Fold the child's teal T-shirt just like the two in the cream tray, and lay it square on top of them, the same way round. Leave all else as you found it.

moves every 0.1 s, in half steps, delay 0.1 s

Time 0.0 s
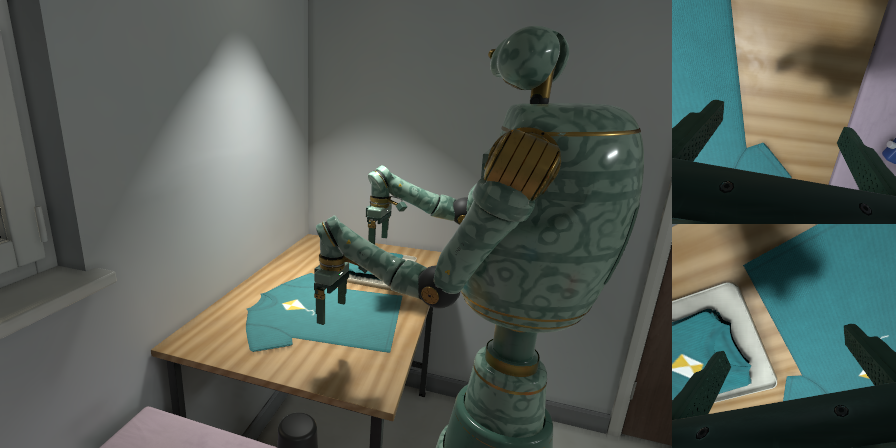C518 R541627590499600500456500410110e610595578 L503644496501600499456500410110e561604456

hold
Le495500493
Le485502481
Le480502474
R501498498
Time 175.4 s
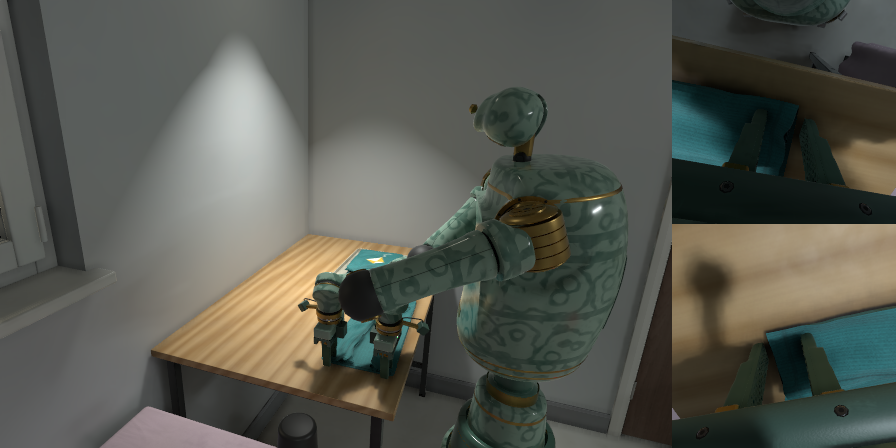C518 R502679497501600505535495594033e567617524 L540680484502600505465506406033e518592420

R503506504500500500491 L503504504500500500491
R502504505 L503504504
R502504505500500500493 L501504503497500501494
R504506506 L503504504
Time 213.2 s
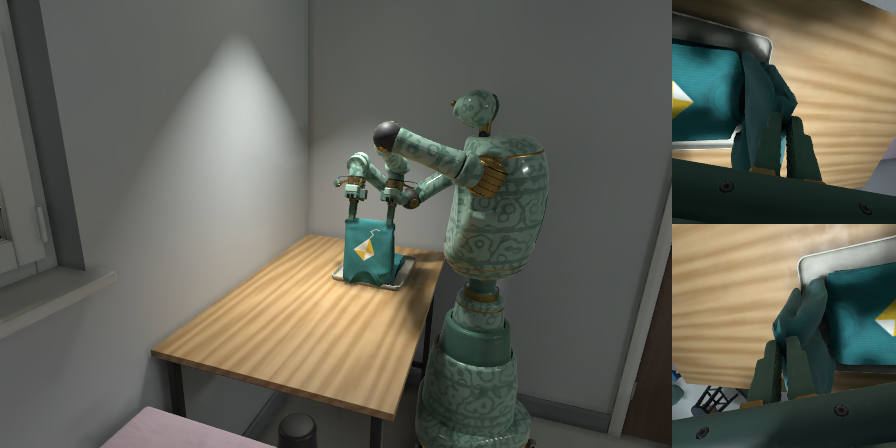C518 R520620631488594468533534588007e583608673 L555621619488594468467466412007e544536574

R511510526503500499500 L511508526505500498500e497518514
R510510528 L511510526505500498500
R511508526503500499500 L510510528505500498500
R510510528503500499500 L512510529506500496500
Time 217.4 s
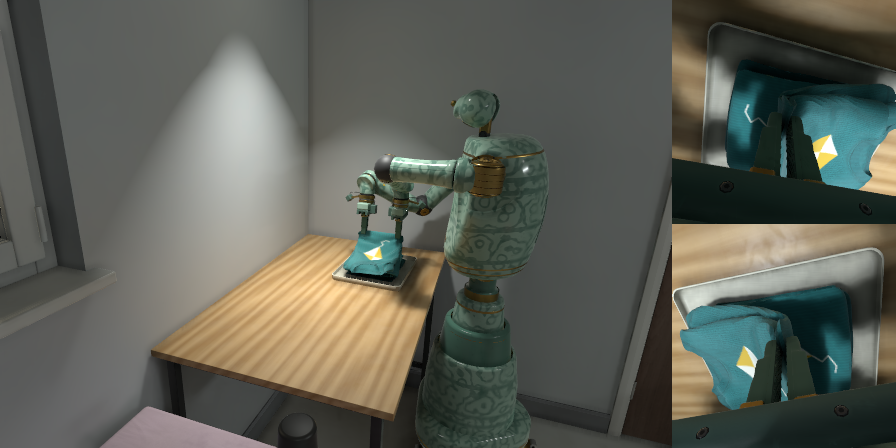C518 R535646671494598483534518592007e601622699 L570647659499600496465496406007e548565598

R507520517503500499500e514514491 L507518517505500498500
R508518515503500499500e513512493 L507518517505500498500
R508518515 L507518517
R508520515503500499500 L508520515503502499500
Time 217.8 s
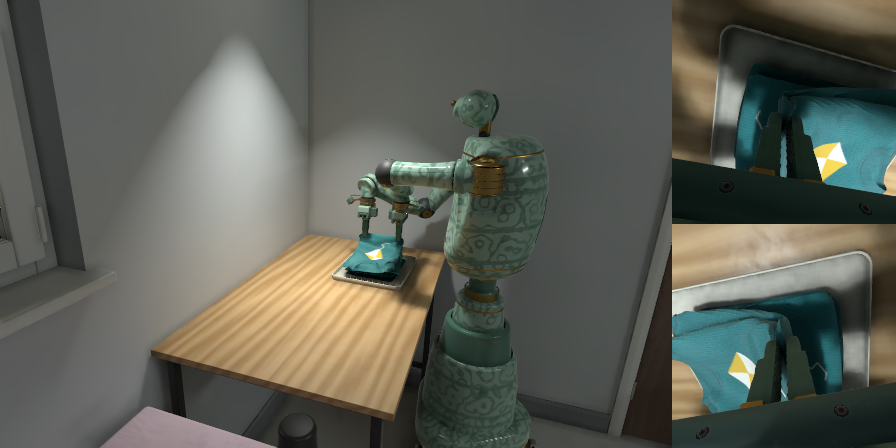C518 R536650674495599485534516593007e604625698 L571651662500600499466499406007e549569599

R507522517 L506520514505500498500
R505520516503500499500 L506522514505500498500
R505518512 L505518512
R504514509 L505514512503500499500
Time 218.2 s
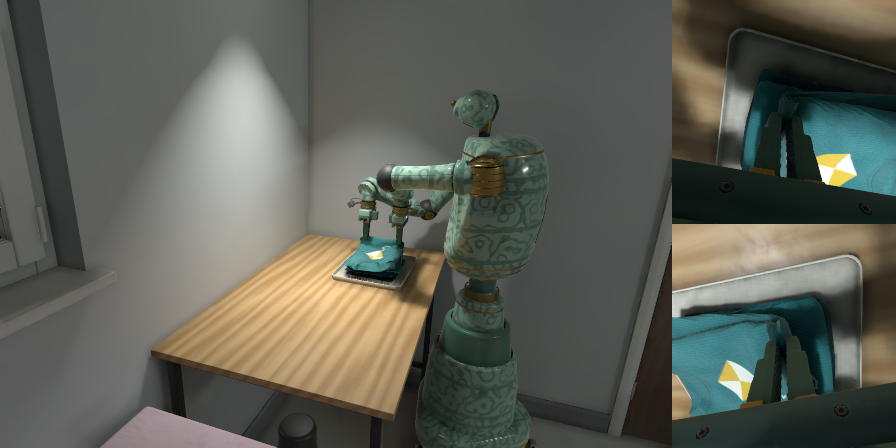C518 R537655678495599486534514593007e607627698 L572656665501600502465502406007e551573601

R505512507502500501500e508510488 L504510509503500499500
R502508505e506508485 L504508506503500499500
hold
hold
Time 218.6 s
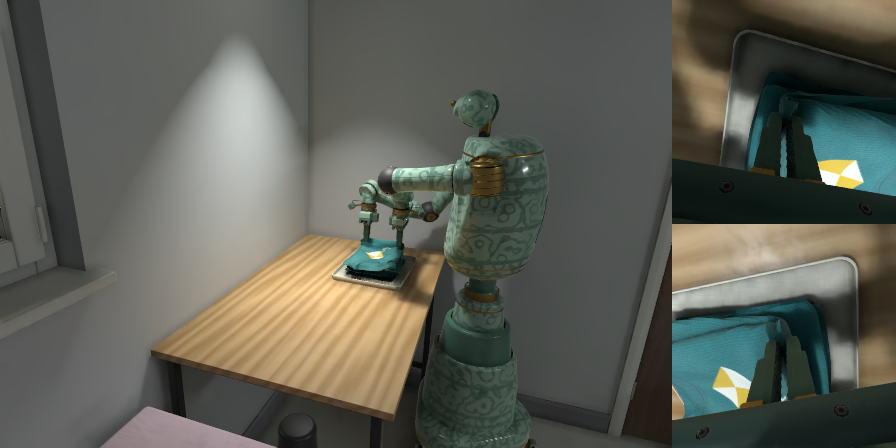C518 R538657679495599487534514593007e608628696 L573658667501600503465503406007e552575602

hold
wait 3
R502498501
hold
hold
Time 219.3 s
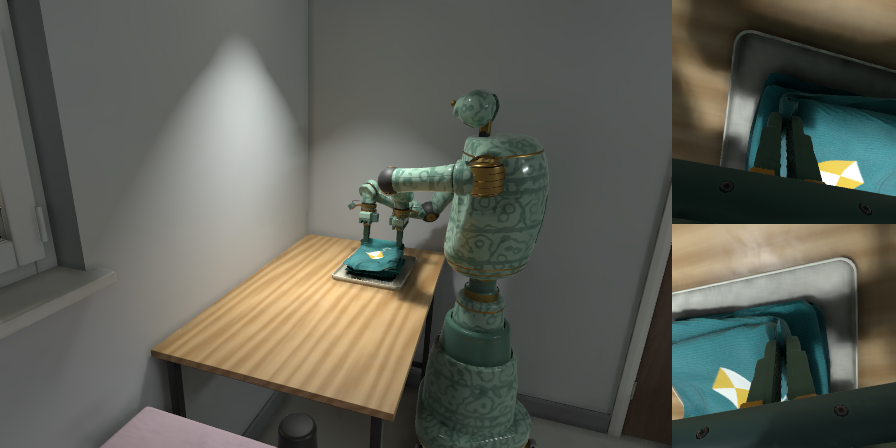C518 R538657679495599487534514593007e608628696 L573658667501600503465503406007e552576602

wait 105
R502502501 L502502501
R503504504 L501504503
R502506505 L502506505
R503508508 L503508508
R503512511 L503510511
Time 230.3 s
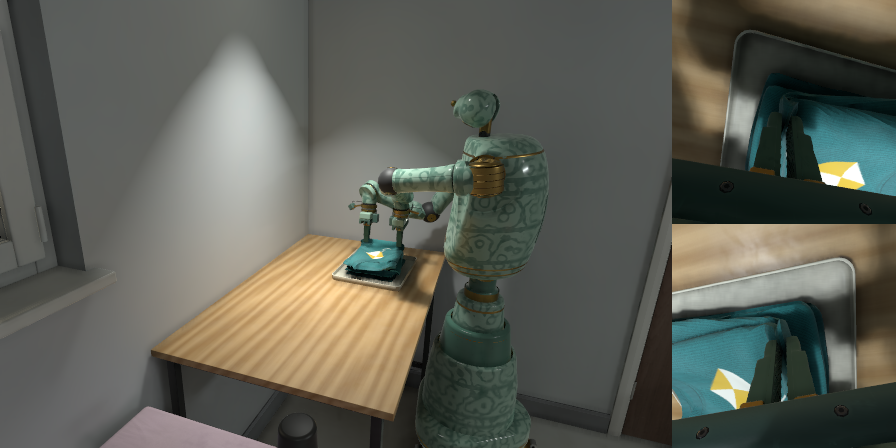C518 R538658680495599487534514593007e609629696 L573659668501600503465503406007e552576602

R503514511 L503512511
R503514511 L502514510
R503514511 L503516508
R502516510 L503516508502500501500
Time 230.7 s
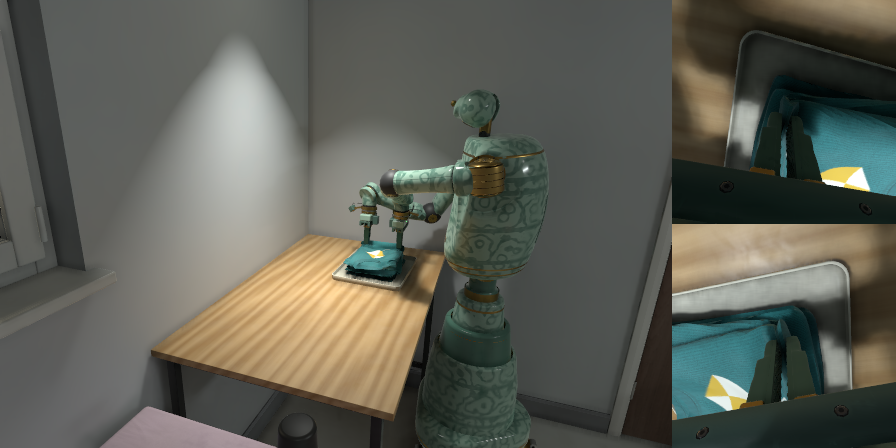C518 R539661682495599487534514593007e611630695 L573661670501600503465503406007e554579604

R503516508e505508487 L503516508
R501514507e503508481 L501516507
R502514505e502506483 L502514505
R502512505e504504488 L503510504
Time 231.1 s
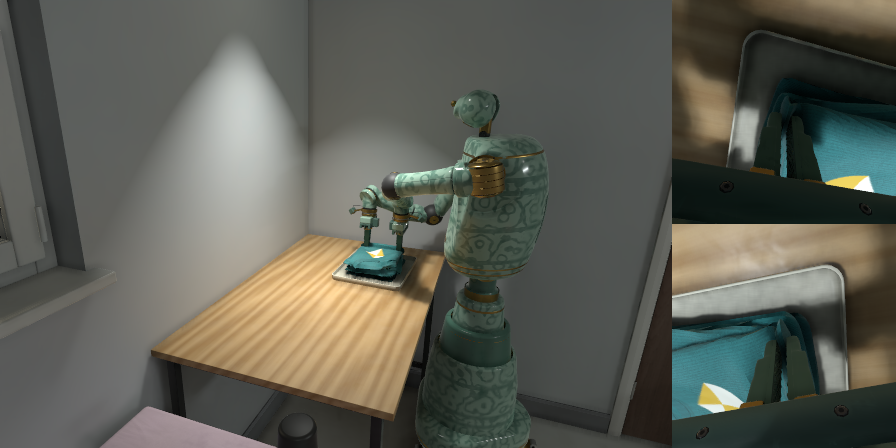C518 R539664684495599487534514593007e612631693 L574665671501600503465503406007e556581606

R501508503 L501510503
hold
R500504500
hold
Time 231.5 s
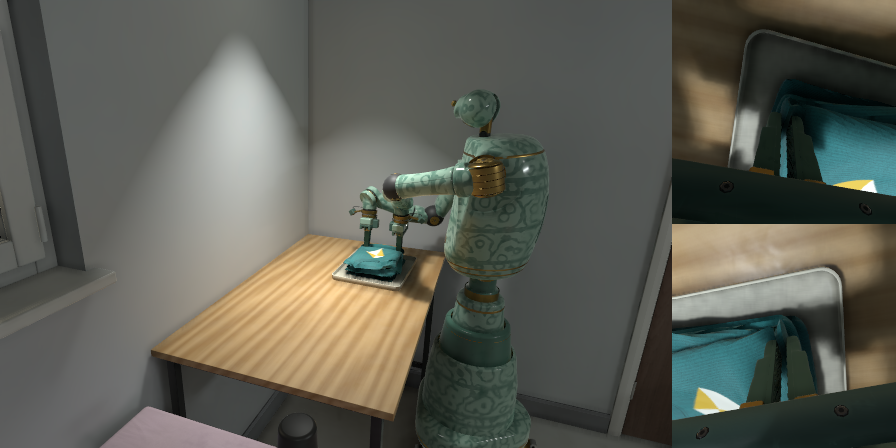C518 R539665685495599487534514593007e612632692 L574666672501600504465504406007e557582606

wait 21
R500500500501500498497 L501502498500500500497
R500498500 L501500498
L502500501e502490505
Le503478511
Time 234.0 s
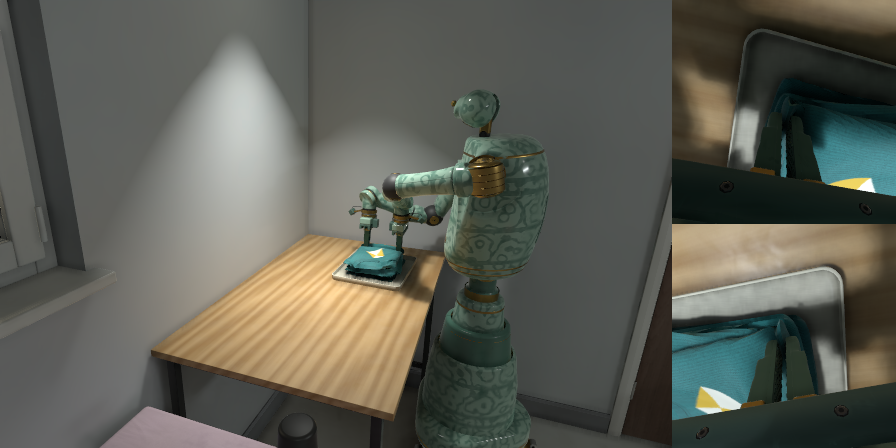C518 R539665684495599487534514593006e612631692 L574665672501600503465503406006e556582606

R501500503500500500503 L502500501500500500503e503474513
R502494501 L503496499
R501488503500500500521 L500490500501500498521
R503484504502500501500 L501484503
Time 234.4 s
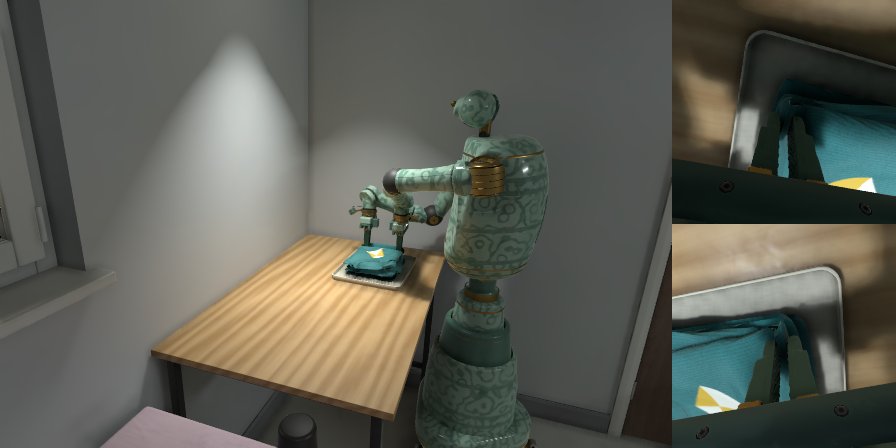C518 R539664685496599487534514593024e612631693 L574665672501600503465503406024e557578608

R504480506 L502482505500500500500
R504478506503500499500 L504480505e500498500
R501478503503500499504 L503478504500500500504e497502496
R500476500503500499500 L502478501e496502495
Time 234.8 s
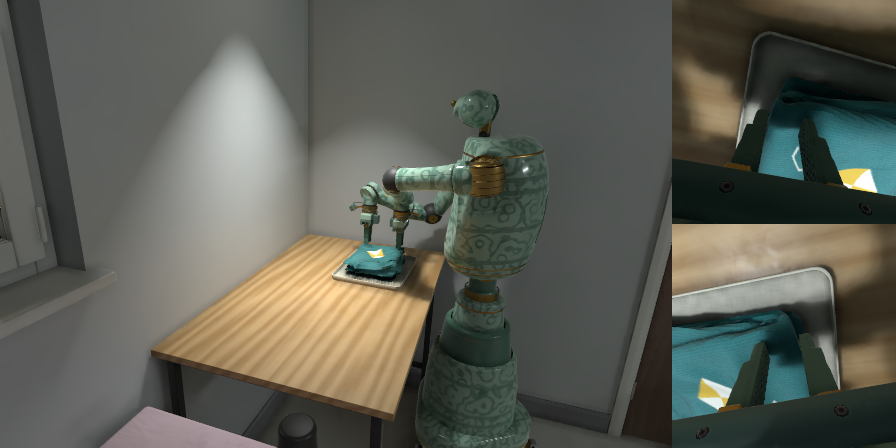C518 R540660686495599488534513593035e611630696 L574661673501600503465504406035e556576608

R502476501 L500478500500500500500e496498495
R502476501501500498500 L502476501e496494495
R500478500503500499500 L500476500
R499478497 L501478498
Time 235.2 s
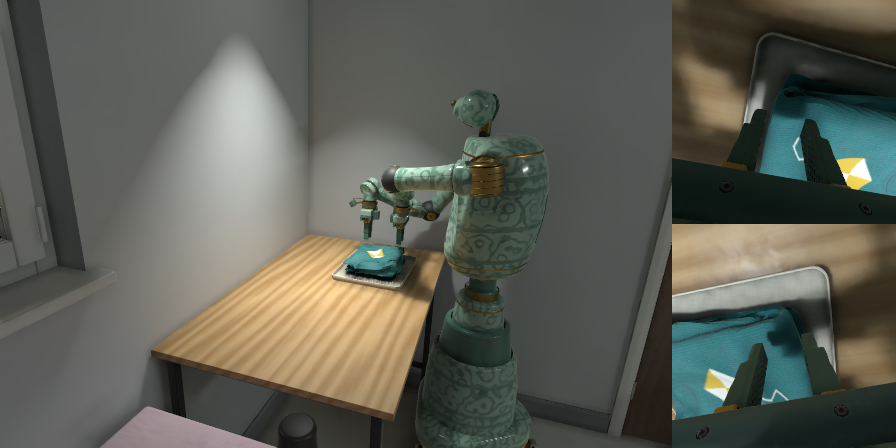C518 R540656686496599489534511593034e610628699 L574657673501600503465504406035e555576607

R500480496501500498500 L500480496
R498480495501500498500 L499480493
R496480494503500499500 L497480492
R497480489 L497480489
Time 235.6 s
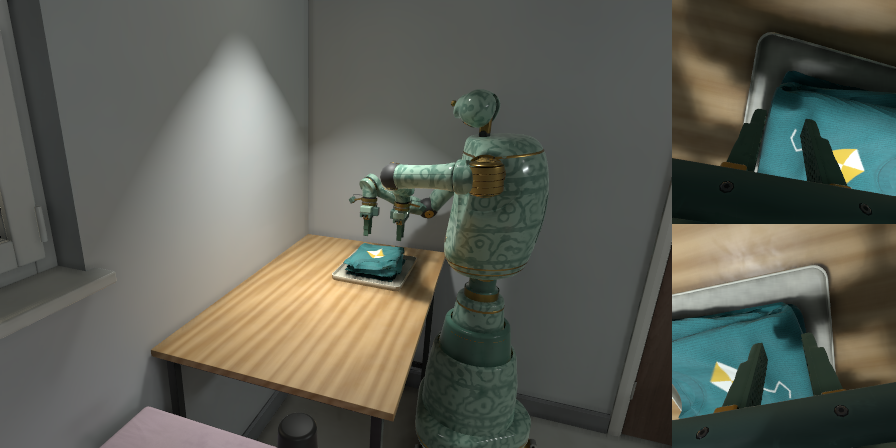C518 R540652686497600491534510593034e608626702 L574653673501600504465504406035e554573606

R497480487 L495482488
R497480485501500498500 L496482487
R494480486 L497482485
R494484486503500499500 L495484484
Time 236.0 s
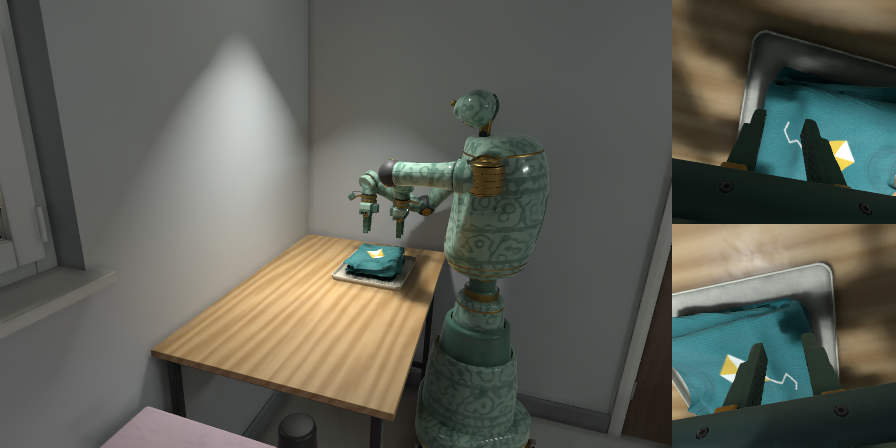C518 R539647683497600492535508593034e605623703 L573648670501600504465504406035e552570604

R496488487 L496488487
R497490489 L498492490
R499492493 L498494495
R500496496 L499496497
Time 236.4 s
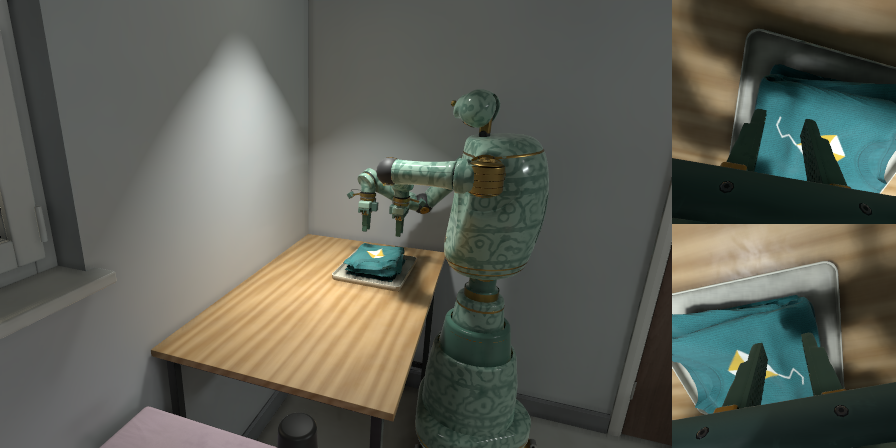C518 R538645680498600494535507594034e602621703 L572646668501600504465504406035e550567601

hold
hold
hold
R500494500 L501494498
R500482500e500486496 L501482498e504478500
